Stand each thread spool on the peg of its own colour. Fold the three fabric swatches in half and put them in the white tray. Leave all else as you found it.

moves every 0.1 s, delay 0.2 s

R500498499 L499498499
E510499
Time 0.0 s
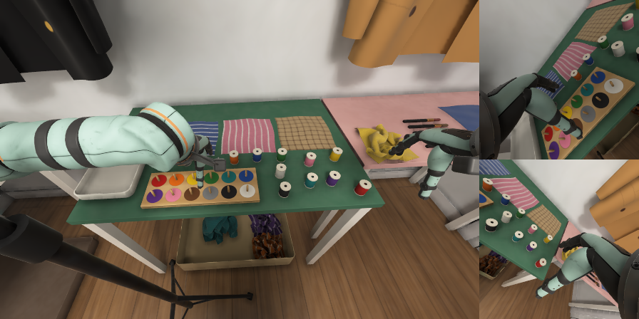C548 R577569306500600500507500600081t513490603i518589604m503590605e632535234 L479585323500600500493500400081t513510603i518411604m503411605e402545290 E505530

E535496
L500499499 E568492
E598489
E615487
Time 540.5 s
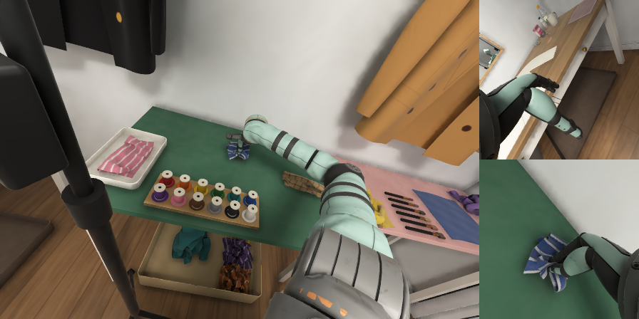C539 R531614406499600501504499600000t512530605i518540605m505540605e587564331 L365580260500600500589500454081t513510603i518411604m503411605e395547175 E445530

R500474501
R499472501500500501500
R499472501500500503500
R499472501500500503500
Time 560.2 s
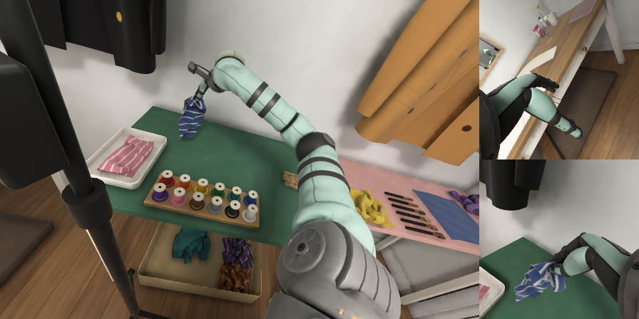C539 R481568404459590514501486599000t512530605i518540605m505540605e563555343 L365580260500600500589500454081t513510603i518411604m503411605e395547175 E445530

R466498501
R467498502
R468499502
R470499502
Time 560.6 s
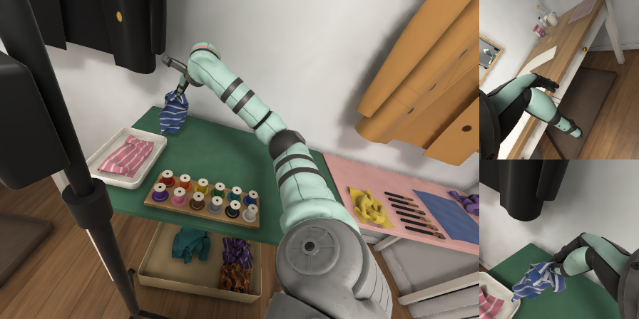C539 R466568406460590515501485599000t512530605i518540605m505540605e547559345 L365580259500600500589500454081t513510603i518411604m503411605e395547175 E445530

R473498501502500500500
R476498501
R478498501
R481498500
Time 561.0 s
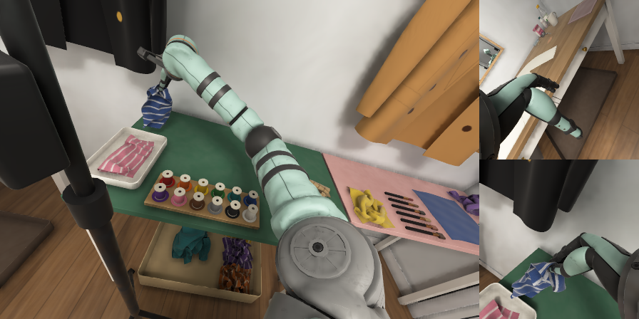C539 R452568407460590515501484599000t512530605i518540605m505540605e532560345 L365580259500600500589500454081t513510603i518411604m503411605e396547175 E445530

R484498500
R487499500
R490498500
R492498500
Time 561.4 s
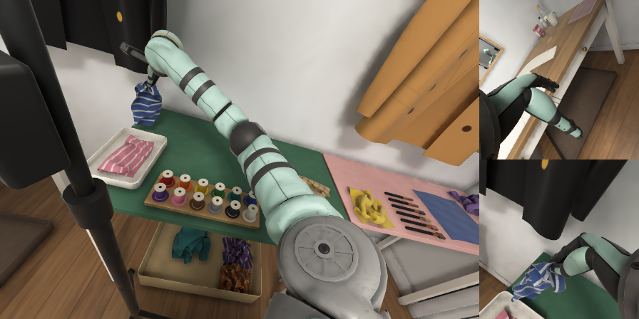C539 R443568409460590516501483599000t512530605i518540605m505540605e521558343 L365580259500600500589500454081t513510603i518411604m503411605e396547175 E445530

R495498500501500501500
R497499499
hold
hold
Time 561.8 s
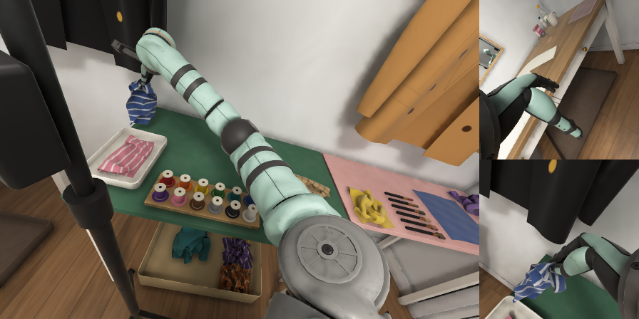C539 R439568409460590516501483598000t512530605i518540605m505540605e518557342 L365580259500600500589500454081t513510603i518411604m503411605e396547175 E445530

hold
hold
hold
hold
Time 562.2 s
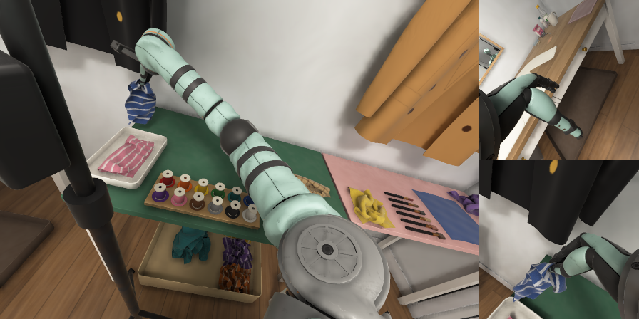C539 R439568409459590517501482598000t512530605i518540605m505540605e518557342 L365580259500600500589500454081t513510603i518411604m503411605e396547174 E445530

hold
hold
hold
hold
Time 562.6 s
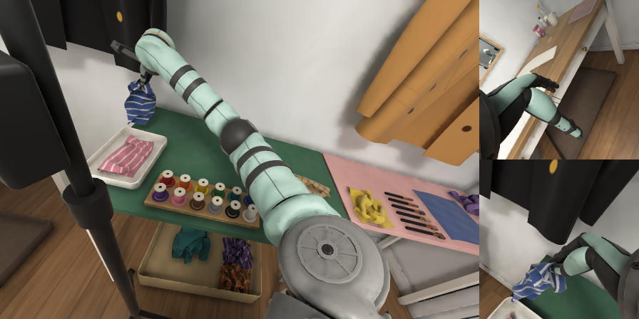C539 R439568409459590517501482598000t512530605i518540605m505540605e518557342 L365580259500600500589500454081t513510603i518411604m503411605e396547175 E445530

hold
hold
hold
R501499498
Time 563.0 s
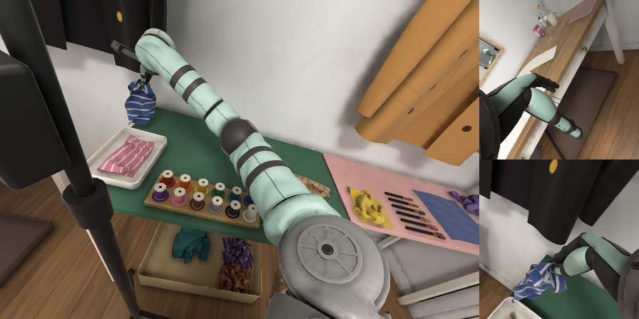C539 R439568409459590517501482598000t512530605i518540605m505540605e518557342 L365580259500600500589500454081t513510603i518411604m503411605e396547174 E445530

R501500498
R501502498499500499500
R501505497
R500507496
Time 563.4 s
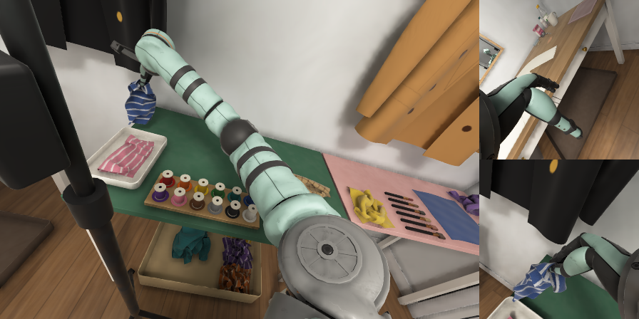C539 R439569409460590516501483598000t512530605i518540605m505540605e518558342 L365580259500600500589500454081t513510603i518411604m503411605e396547175 E445530

R500508495499500500500
R501510493
R500511492499500499500
R500512490498500498500
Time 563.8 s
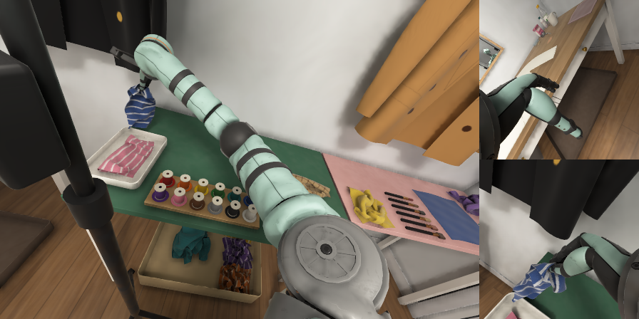C539 R438573408460591515501484599000t512530605i518540605m505540605e518560341 L365580259500600500589500454081t513510603i518411604m503411605e396547175 E445530

R500512487498500499500
R499511484498500499500
R499510483498500499500
R499510482498500499500
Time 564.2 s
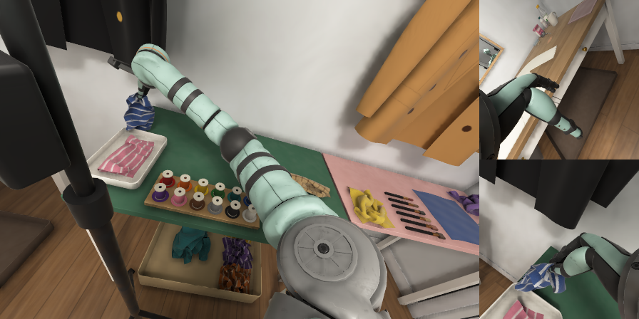C539 R438579403462592513501487599000t512530605i518540605m505540605e519564341 L365580259500600500589500454081t513510603i518411604m503411605e396547174 E445530

R499509482498500499500
R500509482498500499500e499504499
R500509483498500499500
R500508483498501498500
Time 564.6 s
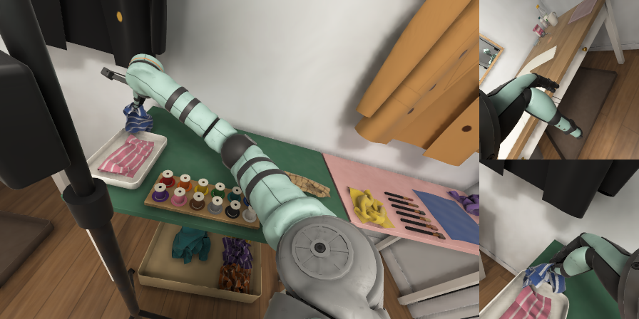C539 R437584396463592511501489599000t512530605i518540605m505540605e520567341 L365580259500600500589500454081t513510603i518411604m503411605e396547175 E445530

R499509482498500498500
R498509482498500498500
R499509483498500498500
R499509483498500498500
